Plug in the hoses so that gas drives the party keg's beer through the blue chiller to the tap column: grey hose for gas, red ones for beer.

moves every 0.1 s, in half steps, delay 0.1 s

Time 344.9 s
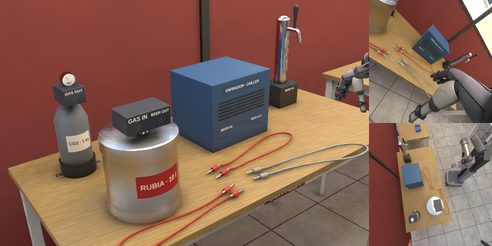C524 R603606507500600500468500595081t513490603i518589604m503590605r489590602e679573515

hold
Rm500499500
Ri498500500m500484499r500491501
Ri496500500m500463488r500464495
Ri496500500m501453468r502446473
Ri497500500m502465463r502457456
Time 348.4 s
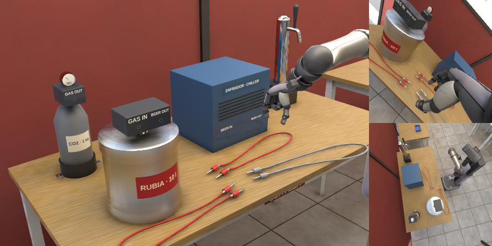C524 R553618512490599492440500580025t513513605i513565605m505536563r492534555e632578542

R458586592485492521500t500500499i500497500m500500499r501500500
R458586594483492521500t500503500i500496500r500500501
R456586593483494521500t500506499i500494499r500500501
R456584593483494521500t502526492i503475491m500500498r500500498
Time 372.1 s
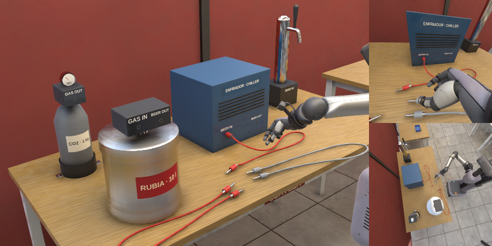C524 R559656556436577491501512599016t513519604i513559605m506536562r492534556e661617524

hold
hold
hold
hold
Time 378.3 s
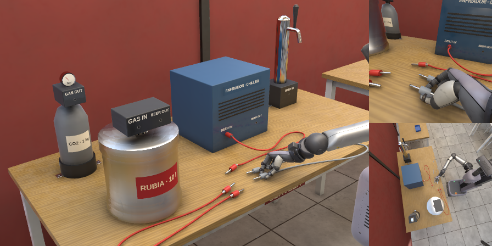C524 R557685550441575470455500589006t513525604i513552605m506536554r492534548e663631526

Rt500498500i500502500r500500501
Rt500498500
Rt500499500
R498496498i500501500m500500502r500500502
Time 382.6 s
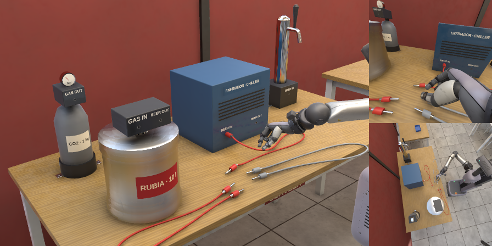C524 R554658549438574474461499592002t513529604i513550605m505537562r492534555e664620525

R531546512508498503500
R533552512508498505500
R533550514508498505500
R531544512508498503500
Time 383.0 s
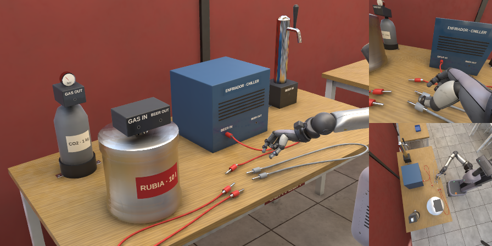C524 R560667552437574477459494591015t513520604i513559605m505537562r492534556e669624523

R525536510506498502500
R518526507506498502500
R510518505
hold
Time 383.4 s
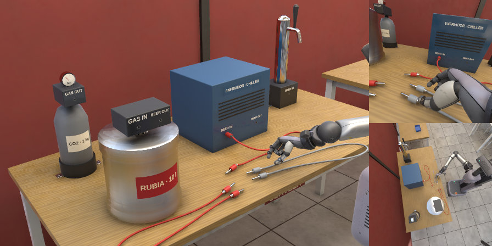C524 R564673554436574479458490590015t513520604i513559605m505537562r492534556e673628522

R502502500
hold
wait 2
R494504496500498500500
R486510493
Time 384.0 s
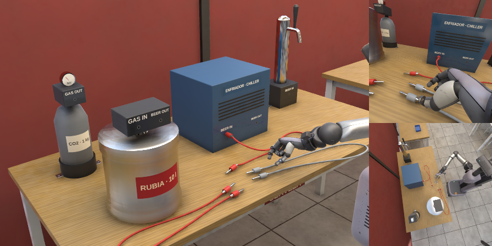C524 R565674554436574479458489590015t513520604i513559605m505537562r492534556e673628522

R477522490500494500500
R469530488500492500500
R467534488500492500500
R469536486500492500500
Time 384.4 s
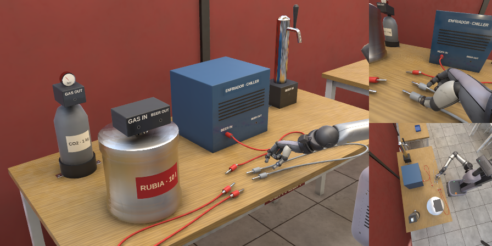C524 R562677553436574477456490589015t513520604i513559605m505537562r492534556e670630523

R475532488
R481530489
R488522493
R492514495
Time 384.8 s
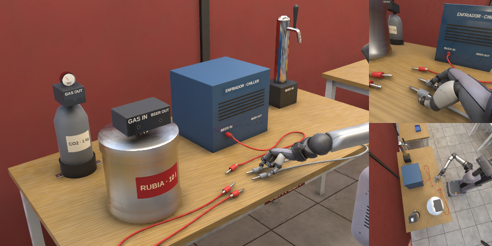C524 R557683551437574475452490587015t513520604i513559605m505537562r492534556e666633525

R496506498
R498502498
hold
hold
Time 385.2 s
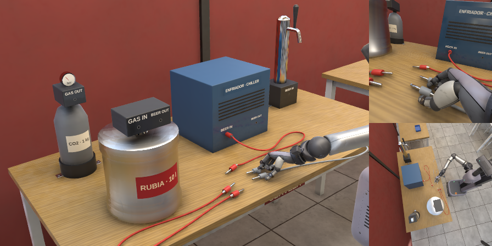C524 R556685550437574475452490587015t513520604i513559605m505537562r492534556e665635525

Rt500503500i500497500
Rt500504500i500496500
Ri500496500
Rt500504500i500496500
Ri500496500
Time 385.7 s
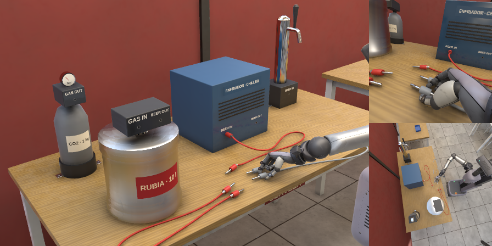C524 R556685550437574475452490587010t513523604i513555605m505537562r492534556e665635525

Rt499503500i500496500
Rt500503500i499500500
Rt500505499i501494498
Rt502515495i503484494m500500498r500500498
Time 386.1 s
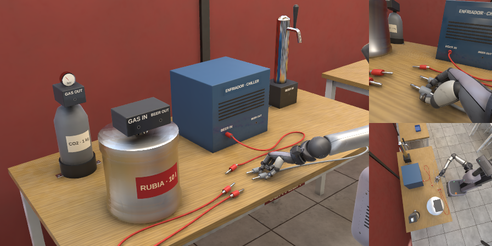C524 R556685550437574475452490587007t513526604i513554606m505537562r492534556e665635525

Rt503523490i505475489m500500497
Rt503525489i505475488r500500497
Rt503525489i505474488m500500497
R498500498t502525489r500500498
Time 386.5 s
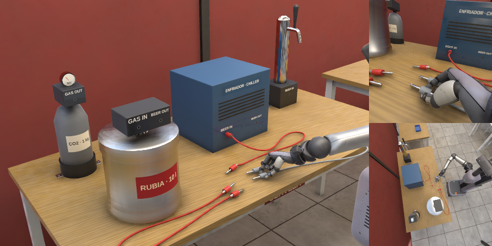C524 R556685550437574475452490587004t513528604i513551605m505537560r492534553e665635525

Rm500500497r500500498
Rr500500498
hold
Rm500500498r500500498
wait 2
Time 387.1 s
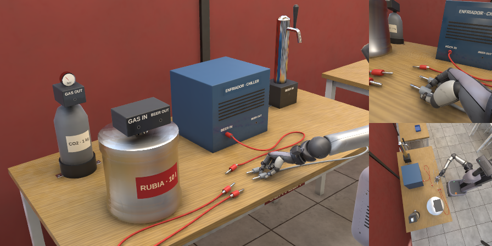C524 R556685550437574475453489587004t513528604i513551605m506537556r492534550e665635525

R498492498m500500498r500501498e500498500
R496478496e500492500
R492452495e502478500
R488428493
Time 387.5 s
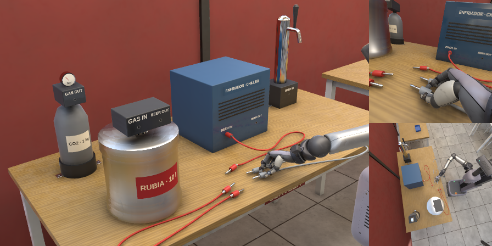C524 R556683550437574475452490587004t513527604i513551605m506537554r492535548e665634525

R487406491500504498500m500501499r500501499
R485390489498506498500
R483380489496510498500e494444496
R485376489496512498500
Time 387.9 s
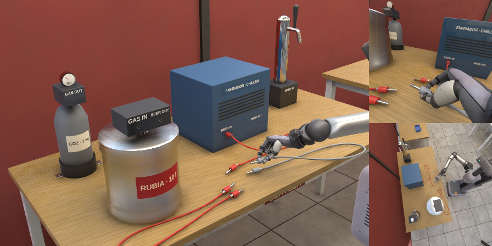C524 R554667549437574476455491589004t513527604i513551605m506538553r492536547e665626525

R485376489496514498500
R485376489494516498500
R485378489494516498500
R485376489494516498500
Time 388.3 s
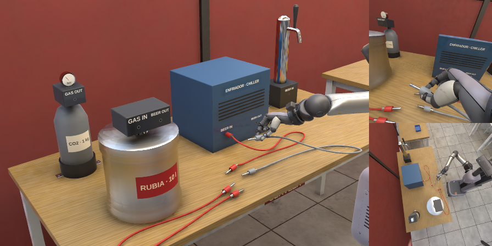C524 R551645548436574479463494593004t512527604i513551605m506538553r492536547e663616524

R485376487494516498500e473446490
R485378489494516498500e469450490
R485390489496514498500
R487406491496512498500
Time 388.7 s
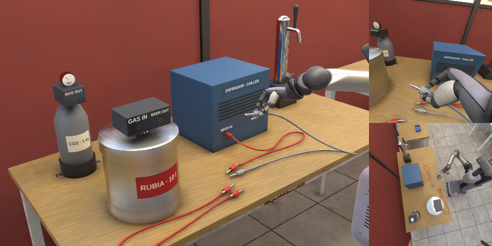C524 R549624546435574482472498596004t512527604i513551605m506538553r492536547e659607522

R491430491498508498500
R494452494498506498500
R496474496t504525489i505475488
hold
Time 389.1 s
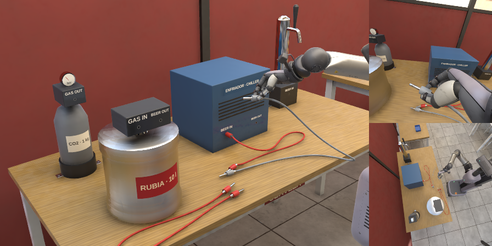C524 R547613545435575484477500597004t512527604i513551605m506538553r492536547e654600520

hold
hold
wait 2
B500503500
B499511501
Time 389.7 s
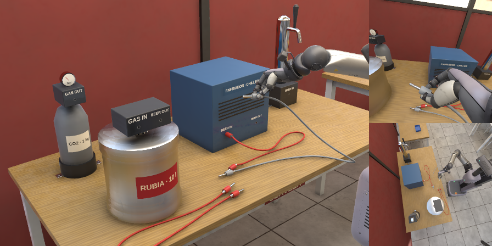C524 R547612545435575485477500597004t513527604i513551605m506538553r492536547e654599520

B497523502
B496536503
B495547503
B494555504
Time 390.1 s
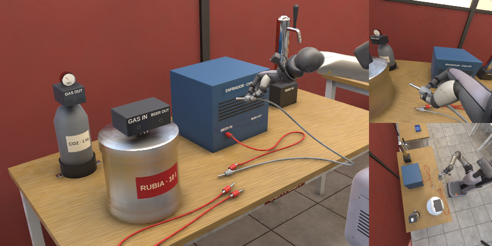C524 R542612542435575484477500597004t513527604i513551605m506538553r492536547e645599515

R498498498 B493560504
B492563505
B492563505
Rt505525488i505476488 B493561505
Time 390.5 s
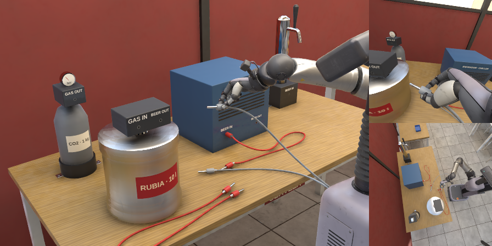C524 R516612525436575483475500597004t513527604i513551605m506538553r492536547e623599501

B493557504
B494550504
B495541503
B497531502
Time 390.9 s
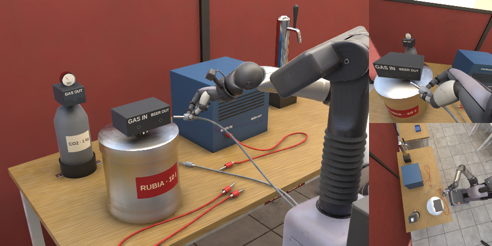C524 R494612509436575483474500597004t515528604i513551605m506538553r492536547e601599487

B498519501
Rt501525489 B499507501
hold
hold
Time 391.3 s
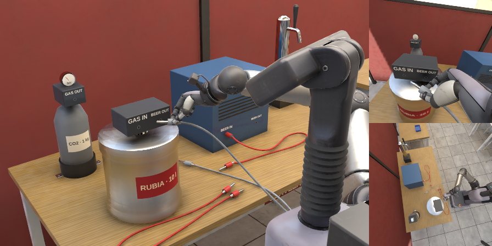C524 R485612503436575482474500596004t515528604i513551605m506538553r492536547e593599482

hold
hold
hold
hold
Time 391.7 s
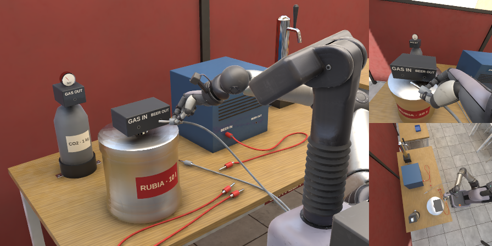C524 R486612504436575482473500596004t514528604i513551605m506538553r492536547e594599482

hold
hold
R496498496498504498500
R497500492496510498500
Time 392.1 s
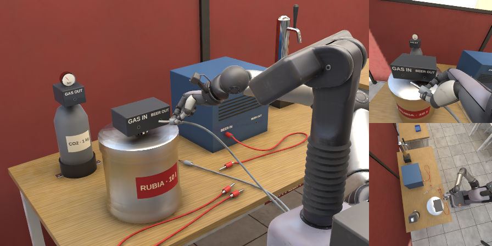C524 R486612504436575482473500596004t514528604i513551605m506538553r492536547e594599482

R493500488492518495500
R489502481490528495500
R485502477486536493500
R484502473482542493500
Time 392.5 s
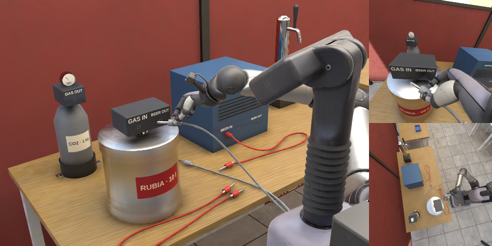C524 R485612502436575485483505598004t514528604i513551605m506538553r492536547e591597481

R482502471478546495500
R482502471478548497500
R482504471478548497500
R484504471478548499500
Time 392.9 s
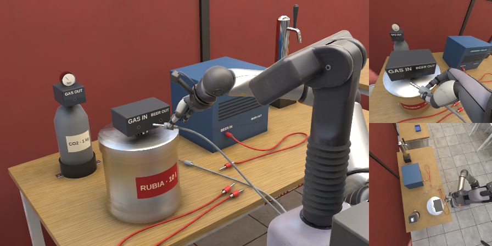C524 R482613498435576493510517598004t514528604i513551605m506538553r492536547e583591478

R484504471478548501500
R484504471478548503500
R484504471480546503500
R482504471480546505500
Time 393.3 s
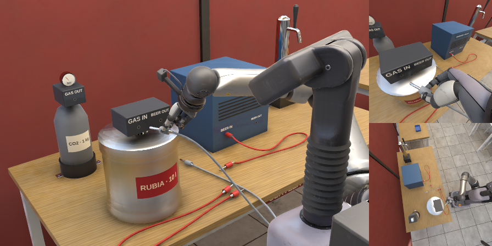C524 R480614493435576502537530588004t513528604i513551605m506538553r492536547e574587474

R482504471480546507500
R484504471479546509500
R486504473483542509500
R487502477485536509500
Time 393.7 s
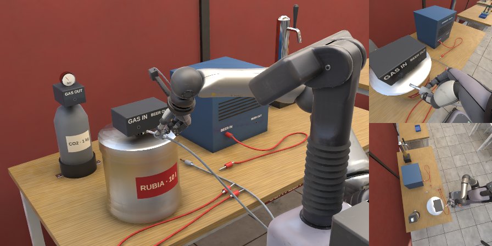C524 R477614490434574510556540572004t512528604i513551605m506538553r492536547e565585470

R491502483490526507500
R493500488494518506500
R496500494
R498500496498504502500
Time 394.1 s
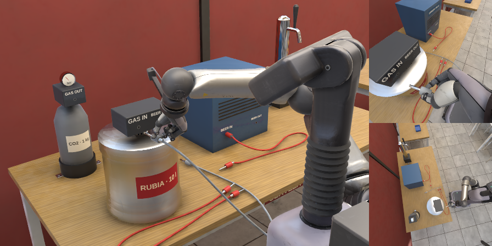C524 R475615486433572518568549555004t511528604i513551605m506538553r492536547e561584468

hold
hold
hold
R496498504500504498500
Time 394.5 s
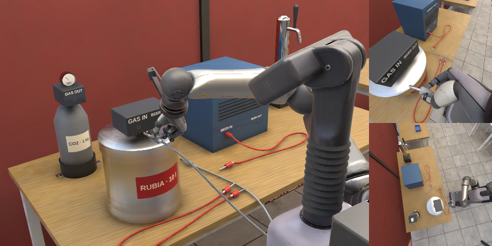C524 R475615486432571519568550553004t511528604i513551605m506538553r492536547e561584468

R491498511500510498500
R482498523500518498500
R476498531500522498500
R476498529500522498500
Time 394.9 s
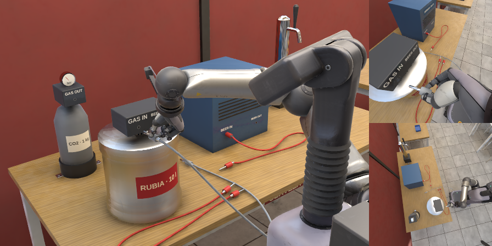C524 R473615489435572523572550548004t511528604i513551605m506538553r492536547e558585467

R483498521500516498500t507525489i505475488
R491498511500510500500
hold
hold
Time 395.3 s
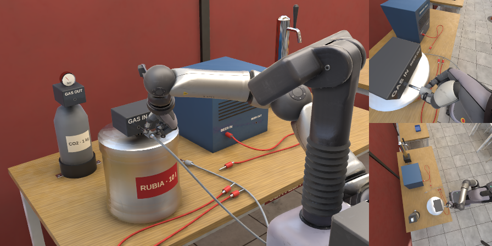C524 R470615493438573529577549541004t512528604i513551605m506538553r492536547e552586465

hold
hold
R496500502
R492502503
R490502507
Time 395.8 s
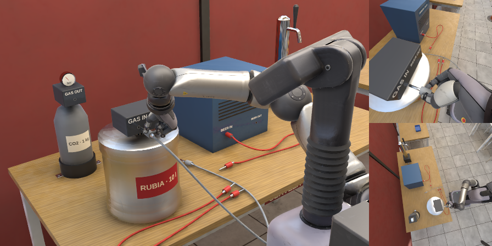C524 R470615493438572529577549541004t512528604i513551605m506538553r492536547e551586465

R489500509
R491500509
R491500509
hold
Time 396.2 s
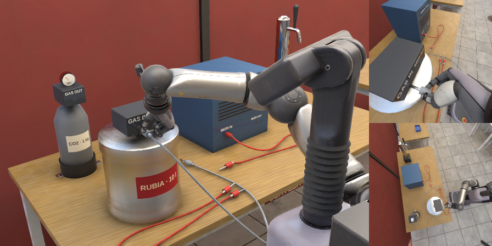C524 R468615495438572529577549541004t512528604i513551605m506538553r492536547e549588464

R498498504
R500498500
hold
hold
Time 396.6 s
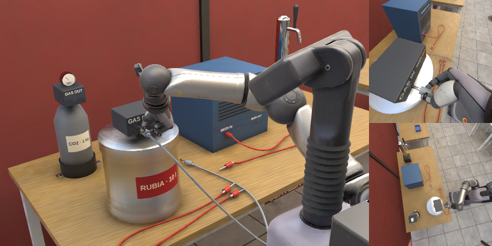C524 R467615496438572529577549541004t512528604i513551605m506538553r492536547e548588464

R496498504t507525489
R493496510
R489496513
R487496511
R485498511
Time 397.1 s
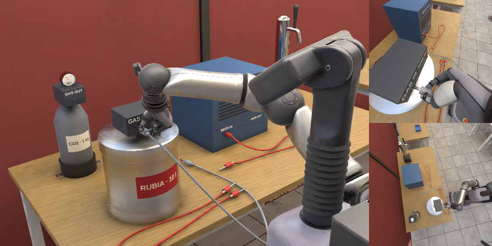C524 R467615497438573529577549541004t512528604i513551605m506538553r492536547e547589464

R485502513
R487500515
R489500517
hold
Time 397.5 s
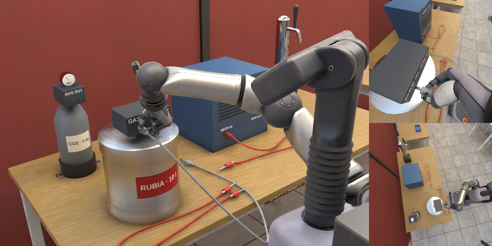C524 R466614497438573529577549541004t512529603i513552605m506538553r492536547e545590463

R491502509
R494502508
hold
hold
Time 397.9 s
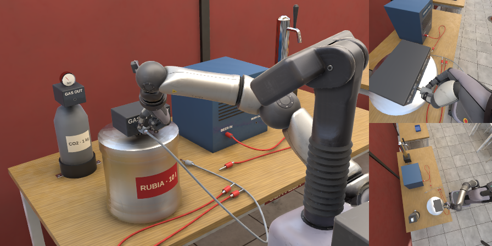C524 R465614499438573529577549541003t512529603i513552605m506538553r492536547e544590463

R496504504t504512496i502486495
R500504500t500501500i500499500
R500504500t500499500i500501500
R500502498t500498500i500502500
R505504492502494500500t501497500i500503500
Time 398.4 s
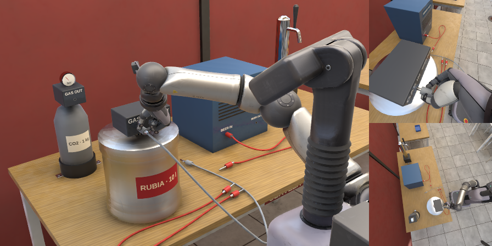C524 R465615499438572529577549541007t511527604i513554606m506538553r492536547e545590463

R509506483506488502500t501497500i500503500
R516506477506486504500t501497500
R518504475506486506500t500498500m500500501r500499501
R511502481504490504500m500499505r500499504
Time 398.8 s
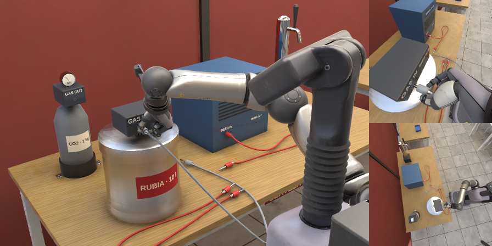C524 R467616496435571527573549547011t512523604i513557606m506538553r492536547e550588465

Rm500498506r500500505
R500500496t501499501m500499506r500500506
R500500498m500499503r500499505
Rm500500502
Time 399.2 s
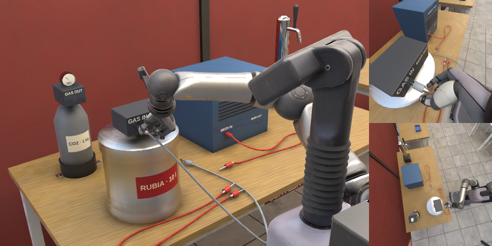C524 R468616494433569526571550550012t512522604i513557606m506536559r492535553e554587467

Rt500504500i500494500m499501503r500499502
R500496498t500506500
R502494498i501493500
Rt500505500i501493500m500500501
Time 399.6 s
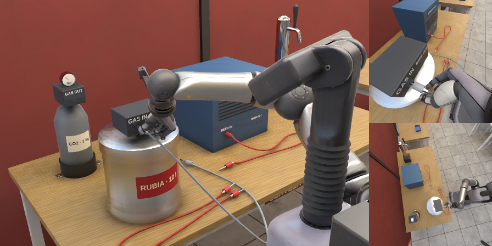C524 R468616494433569526571550550006t513526605i513552606m505537562r492534555e554587467

Rt500505500i501493500
Rt500505500i500495500
R498498498t500502500i500497499
R494498500t501516495i503481493m500500499r500500499
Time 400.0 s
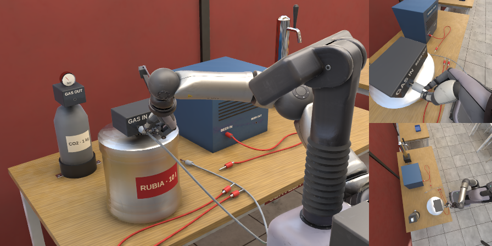C524 R469616494433569526571550550000t513530605i513549607m505537563r492534555e554587467

R490496503t504529486i507467483m500500497r500500497
R488494505t505539477i508461473
R483494509m500500497
R481496511i509462474m500500497r500500498
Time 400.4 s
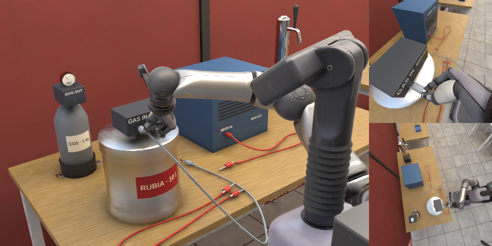C524 R468615494433570526571550550000t512531605i514546606m505537560r492534553e553587466

R477496513r500500498
R475498514m500500497r500500498
R473498518
R475500522498504500500t508534479i510458473m500500498r500500498
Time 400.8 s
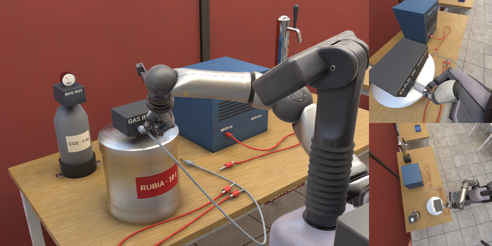C524 R467614494434570526572549550000t510535604i513549607m505537556r492534551e551588465

R476504529496510498500m500500498
R476508531494514498500
R476510533496510498500t506525485i509460478m500501498r500501499
R478512525498504500500t504516491i507465482
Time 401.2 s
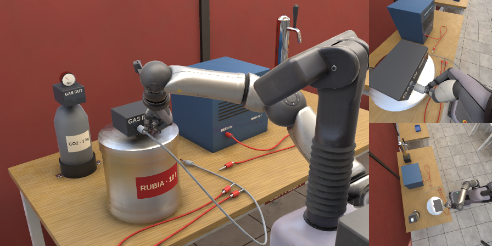C524 R467613496437572528575549543000t512542601i513550607m505537554r492534549e547589464

Rt504511495i506471487m500501500r500501500
Rt503507497i504477491m500500502
Rt502502499i503483494m500499503r500500501
Rt502499501i502486496m500499503r500500502
